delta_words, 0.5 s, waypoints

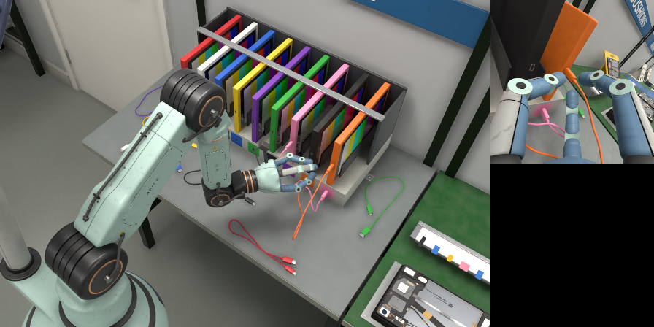R 164 1035 791, 97 -1 25, 25 0 -97, 21, tips 0 -18 146, 15 9 147, -16 9 147. Base. Camera 1205, -1 79 62, 100 1 0

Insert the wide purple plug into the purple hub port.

R left 16 up 12 tipaway 0 close 1t500500500i500500500m500500500 B500500500
